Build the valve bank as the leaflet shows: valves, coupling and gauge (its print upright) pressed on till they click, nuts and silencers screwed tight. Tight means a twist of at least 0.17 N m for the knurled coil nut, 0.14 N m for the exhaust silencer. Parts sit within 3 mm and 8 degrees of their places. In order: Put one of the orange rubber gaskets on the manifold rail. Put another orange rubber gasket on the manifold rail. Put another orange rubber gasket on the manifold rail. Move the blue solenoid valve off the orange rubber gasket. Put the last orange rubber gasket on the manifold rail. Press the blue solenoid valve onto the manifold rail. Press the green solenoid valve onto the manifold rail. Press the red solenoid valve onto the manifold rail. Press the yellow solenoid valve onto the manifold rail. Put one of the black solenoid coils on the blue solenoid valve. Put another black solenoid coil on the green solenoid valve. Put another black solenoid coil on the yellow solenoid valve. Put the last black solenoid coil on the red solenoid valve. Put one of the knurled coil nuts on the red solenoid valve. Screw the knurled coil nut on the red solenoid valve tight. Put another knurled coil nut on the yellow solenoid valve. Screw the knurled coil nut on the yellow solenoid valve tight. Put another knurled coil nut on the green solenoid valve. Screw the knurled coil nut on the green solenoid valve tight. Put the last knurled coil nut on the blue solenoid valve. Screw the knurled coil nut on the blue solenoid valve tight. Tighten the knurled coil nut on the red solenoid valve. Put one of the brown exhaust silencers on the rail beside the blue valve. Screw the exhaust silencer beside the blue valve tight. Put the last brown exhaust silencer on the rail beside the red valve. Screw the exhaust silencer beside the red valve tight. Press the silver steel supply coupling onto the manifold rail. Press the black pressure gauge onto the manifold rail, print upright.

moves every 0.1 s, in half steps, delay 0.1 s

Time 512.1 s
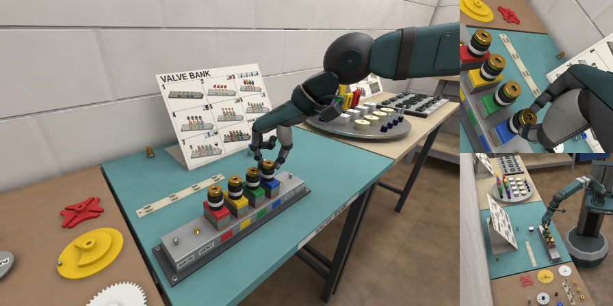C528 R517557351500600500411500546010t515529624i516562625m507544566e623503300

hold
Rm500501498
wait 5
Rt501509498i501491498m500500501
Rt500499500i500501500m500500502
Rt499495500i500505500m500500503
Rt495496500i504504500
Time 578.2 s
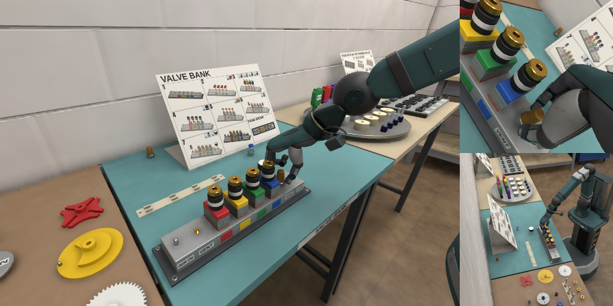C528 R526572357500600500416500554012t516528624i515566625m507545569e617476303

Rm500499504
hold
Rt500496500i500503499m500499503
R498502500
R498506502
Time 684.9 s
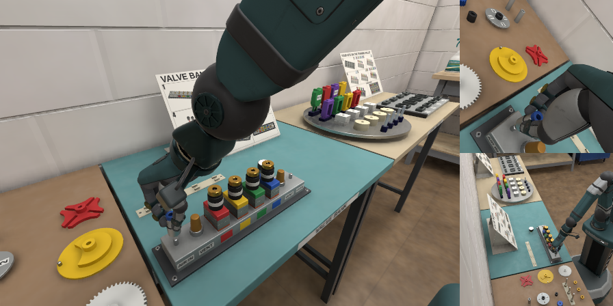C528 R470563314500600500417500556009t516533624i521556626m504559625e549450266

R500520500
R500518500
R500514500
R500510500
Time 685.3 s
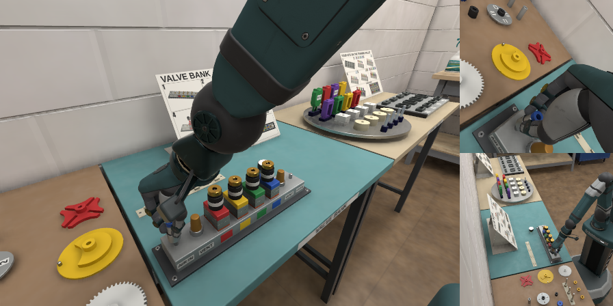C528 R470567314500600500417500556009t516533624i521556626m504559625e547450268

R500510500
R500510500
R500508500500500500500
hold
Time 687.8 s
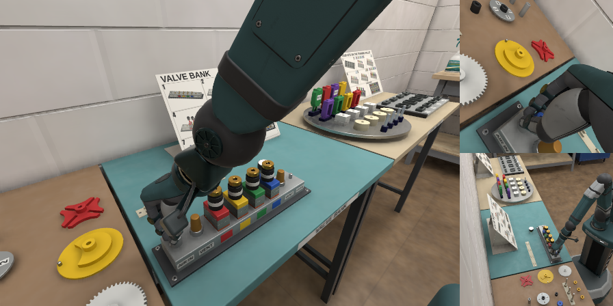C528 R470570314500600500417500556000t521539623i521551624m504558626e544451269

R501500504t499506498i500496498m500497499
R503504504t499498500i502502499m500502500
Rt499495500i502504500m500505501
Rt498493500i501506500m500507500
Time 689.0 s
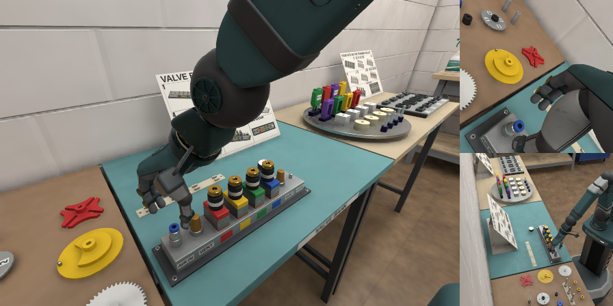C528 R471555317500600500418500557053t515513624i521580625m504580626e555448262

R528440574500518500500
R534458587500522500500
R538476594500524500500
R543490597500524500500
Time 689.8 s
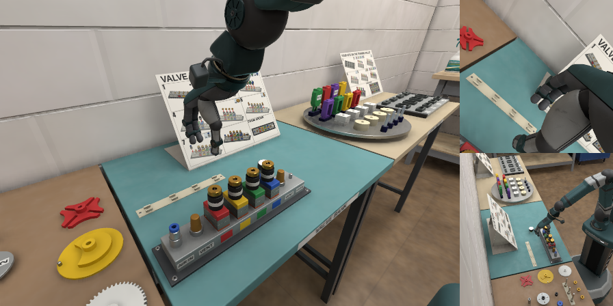C528 R486542350499600500439500580052t515513624i521580625m504580626e555449268

R573502585500524500500
R576504580500524500500
R581508575502522500500
R584516570502522498500
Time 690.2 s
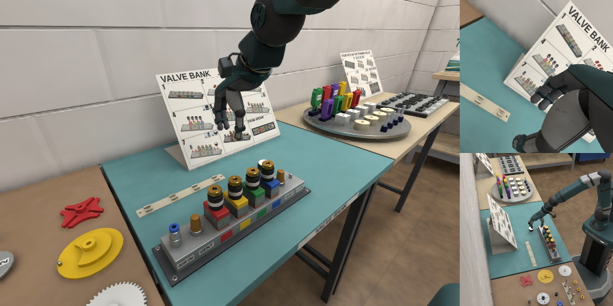C528 R498542364499600500452500587052t515513624i521580625m504580626e554450272

R583528566500520498500
R579542563500520500500
R566562554502516500500
R554578542502512500500
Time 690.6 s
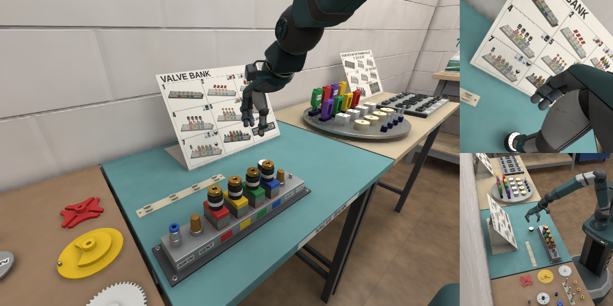C528 R513548377500600499465500594052t515513624i521580625m504580626e555452280

R538590527502508500500
R524588517
R512570508500502500500
R505548503
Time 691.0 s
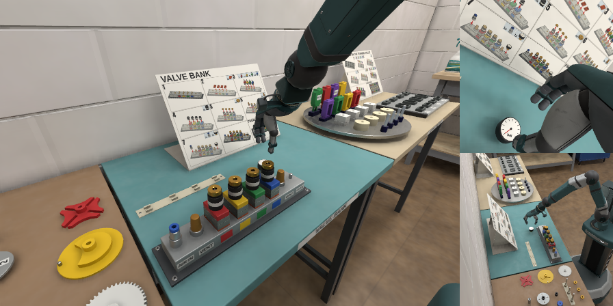C528 R521564384500600500471500596052t515513624i521580625m504580626e553456291

R502528500
R502514500
R500506500
hold
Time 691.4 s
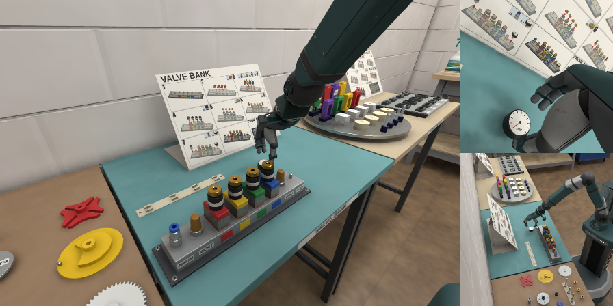C528 R522571384500600500472500596052t515513624i521580625m504580626e552458296

hold
hold
R495508497500498500500
R492518493
R495526495500498500500
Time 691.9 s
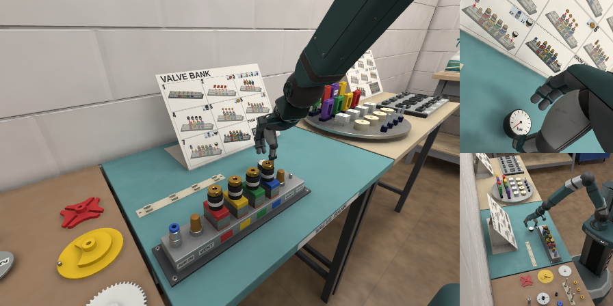C528 R521573384500600500471500596052t515513624i521580625m504580626e551459297

R498526498
R500522498
R500516500
R500508500
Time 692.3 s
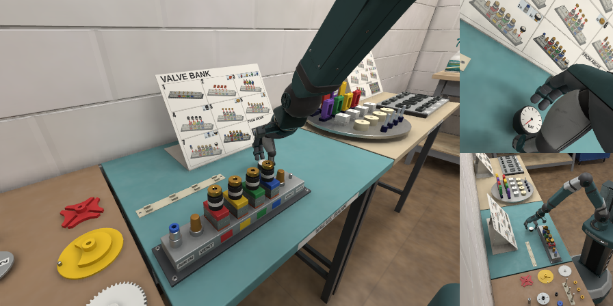C528 R520577383500600500470500596052t515513624i521580625m504580626e550461299

hold
hold
hold
Rt500505501i500495500m500495500
hold
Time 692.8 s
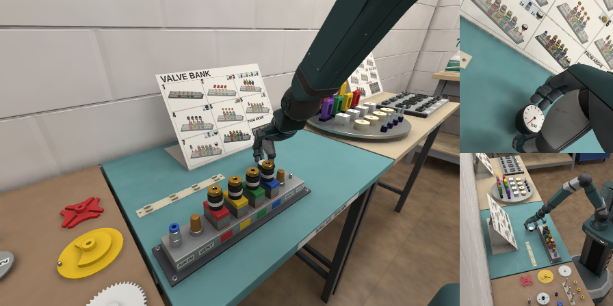C528 R520578383500600500470500596052t515513624i521580625m504580626e550461299

Rt500505500i500495500m500495500
Rt500505500i500495500m500494500
Ri500495500m500494500
Rt500504500i500495500m500494500
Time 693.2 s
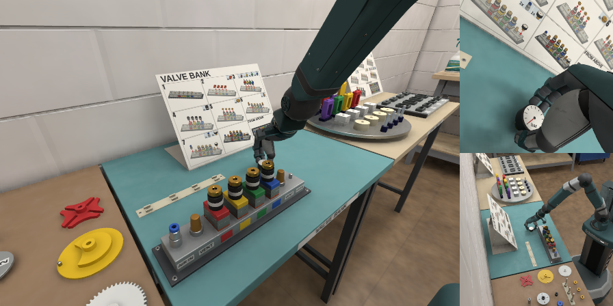C528 R520578383500600500470500596037t516520625i521572625m504572626e550461299

Rt499500500i500495500m500499500
Rt500503499i500498499m501499499
Rt500510498i500496499m501497499
Rt501517496i500493498m500495498
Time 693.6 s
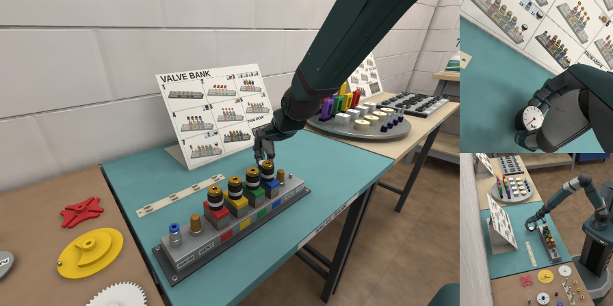C528 R520578383500600500470500596035t515521624i521570625m504570625e550461299

Rt501517496i499491498m500494498
Ri499490498m500493498
Rt501515497
hold
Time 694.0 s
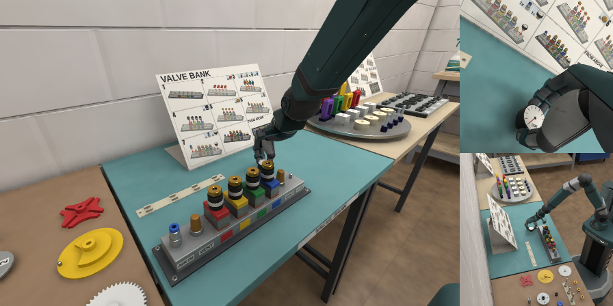C528 R520578383500600500470500596033t515522624i521570625m504570625e550461299

R500496500
R500492500
R500478498
R503456495
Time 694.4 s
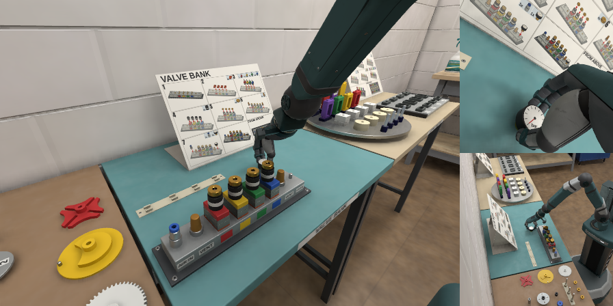C528 R520576383500600500470500596033t515522624i521570625m504570625e551460298

R514438481500502500500
R530432459500504500500
R542440438500506500500
R552456424500506500500
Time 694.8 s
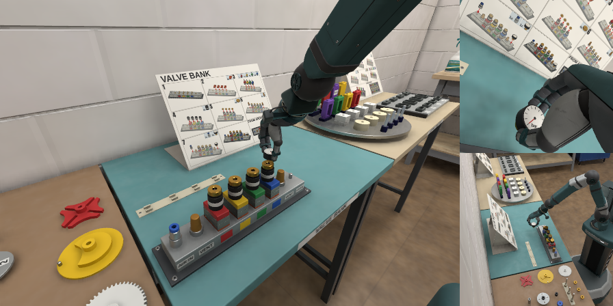C528 R525564376500600501473499596033t515522624i521570625m504570625e555453285

R548476429500506500500
R538490447
R524498468498504498500
R513504485
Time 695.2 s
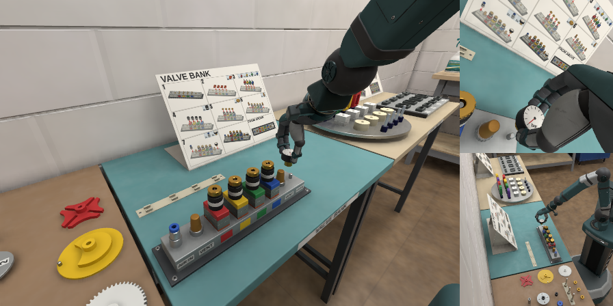C528 R533561364500600501476499597033t515522624i521570625m504570625e560450273

R505504495
R502504498
hold
hold
hold
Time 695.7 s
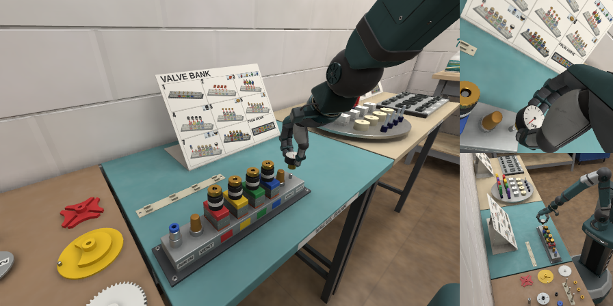C528 R534561363500600500476500597033t515522624i521570625m504570625e560449272

R500512502
R501524504
R500526502
R500520500
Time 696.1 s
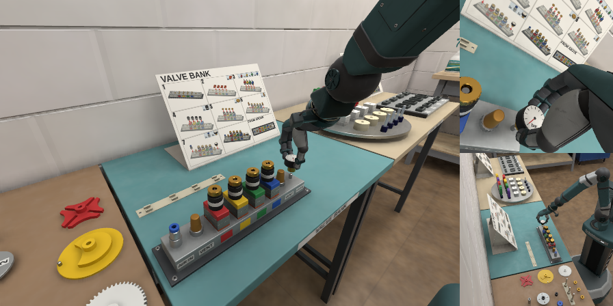C528 R534564364500600500476500597033t515522624i521570625m504570625e559450275

R500514500
R500514500
R500512500
R500510500t502516497
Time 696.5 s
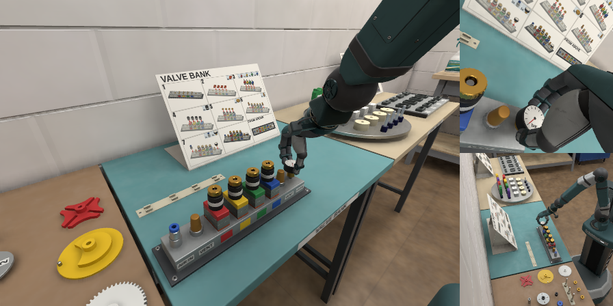C528 R534568364500600500476500597033t515522624i521570625m504570625e558451278

R500506500
R500506500
hold
hold
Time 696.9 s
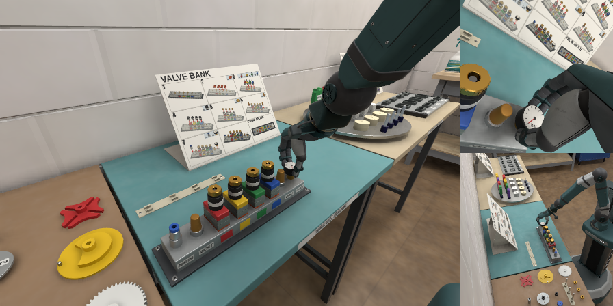C528 R534569364500600500476500597033t516522624i521570625m504570625e558451279

Rt501514497i500491498m500495499
R500500500500498500500t501512498i500493499
R498500500503492493500t501510498i500494499m500496499
R498502500504484489500t500506499i500496499m500497499
R498502498i500497499
Rm500498499
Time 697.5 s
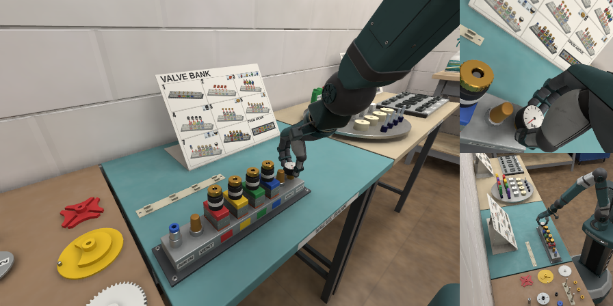C528 R534569364505600502470499595034t517521624i522570625m504570625e558451279

hold
Rt500505499
Rt500507499i499496499m501497499
Rt500514497i499491498m501494498
Rt501522495i499486497m501492498
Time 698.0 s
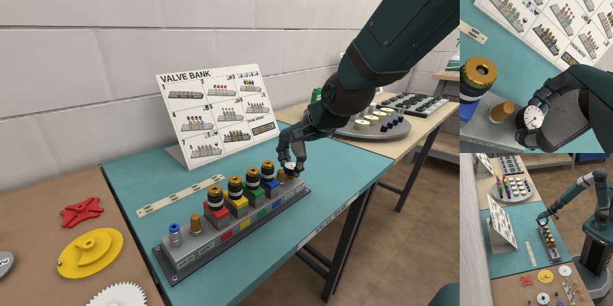C528 R534569364505600502469499595034t516521624i521570625m504570625e558451279

R500502500t502523494m500491498
R500504500t502523494i500486496
R500512500t502524493i499485496m500491497
R500518500t502528492i499483495m501490496
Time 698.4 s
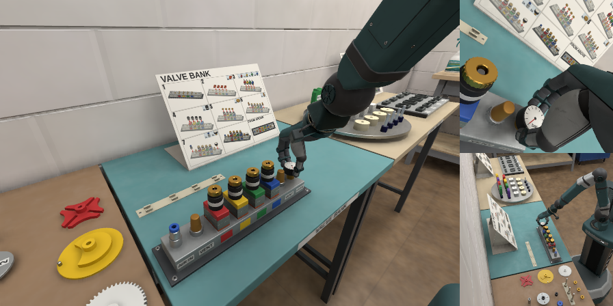C528 R534569364505600502469499595032t516522624i522569625m504569625e558451279

R500522500t502531490i499482494m501489496
R500524500t503532489i499481494
Rt502532489
hold
R500512500
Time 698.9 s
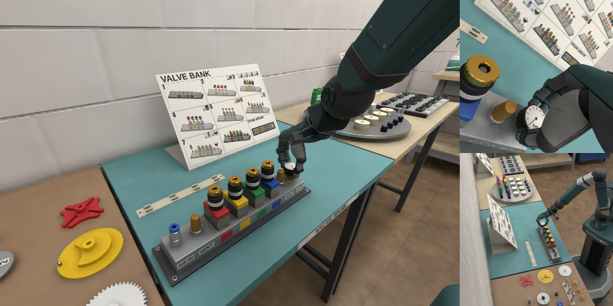C528 R534570364505600503469499595031t516522624i521568625m504569625e558451280

R500504500
R500498500
R500492500
R500492502
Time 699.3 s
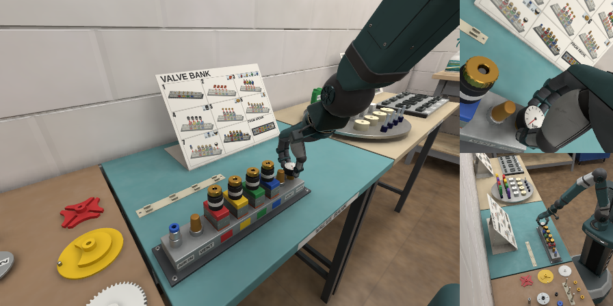C528 R534569364505600502469500595032t516522624i521569625m504569625e558451279

R500492502t502529491i499483495
Rt502532490i499481494
Rt502532489
Rt501525493i499485496m500491497
R500498502t500508498i500495499m500497499
R500502502t500499500i500501500m500501500
Rt500497500i500503500m500503500
Rt500496500i500505500m500505500
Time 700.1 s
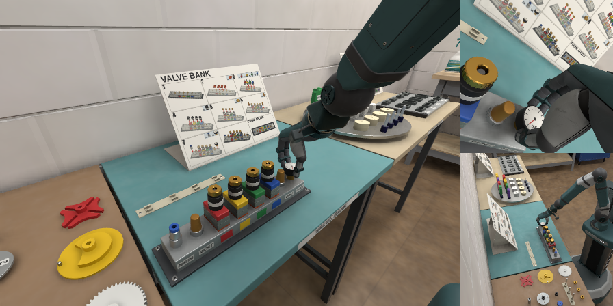C528 R534569364505600502469499595034t516520624i522569625m504570625e558451279

Rt499485500i500518500m500516500
R502496498t499476499i500522500m500520500
R501484496t499483500m501518500
R502468491t500493500
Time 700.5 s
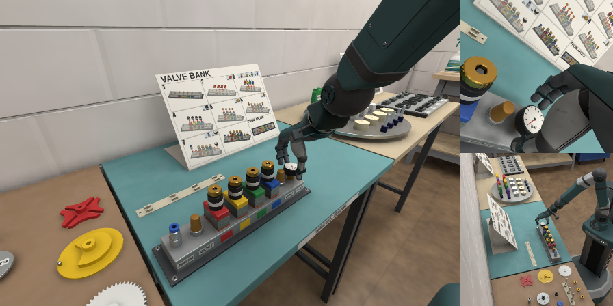C528 R534569364505600502469499595065t515505625i522586626m504585626e558451279

R504452489500502500500t500501500
R505442485498504502500
R506434480498504502500
R506428478498504502500
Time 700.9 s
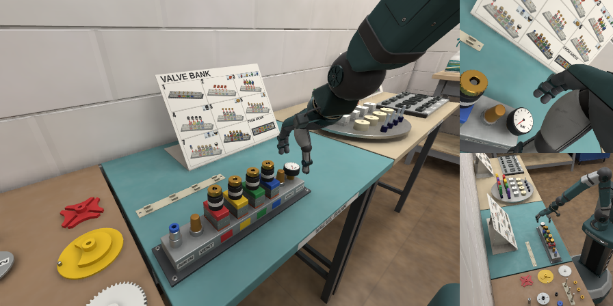C528 R534560362504600502470499596080t515499624i522594625m504595626e560449270

R506426478498506502500
R506426480499506504500
R506428480498506502500
R506434480498504502500
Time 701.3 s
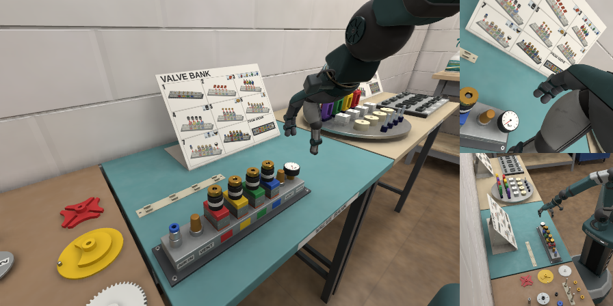C528 R536545357502600501474499597080t515500624i522594625m504595626e564448256

R507444482498504502500
R503456487
R503476493
hold
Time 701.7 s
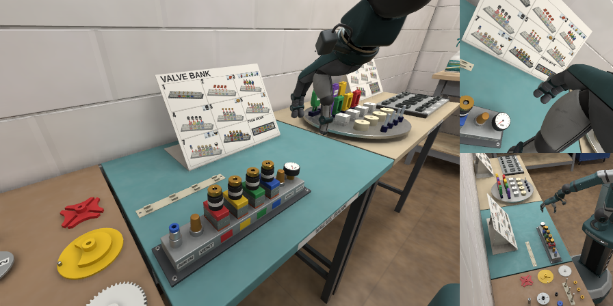C528 R537533353500600501477499597080t515500624i522594625m504595626e566449245

hold
hold
hold
hold
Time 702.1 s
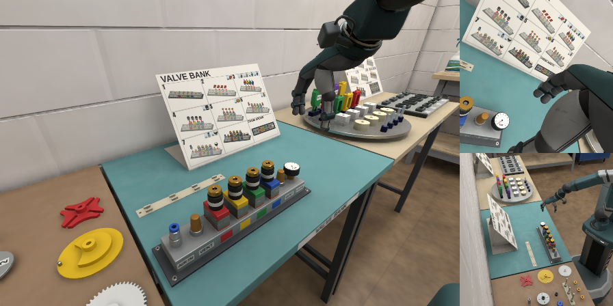C528 R537532353500600501477499597080t515500624i522594625m504595626e566449245

hold
hold
hold
hold
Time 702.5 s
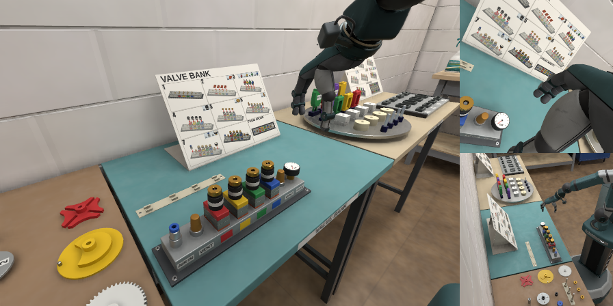C528 R537532353500600501477499597080t515500624i522594625m504595626e566449245

hold
hold
hold
hold
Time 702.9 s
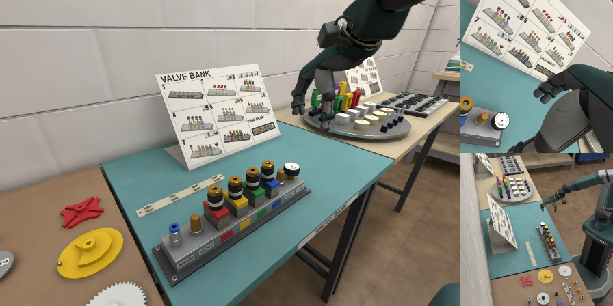C528 R537532353500600501477499597080t515500624i522594625m504595626e566449245

done
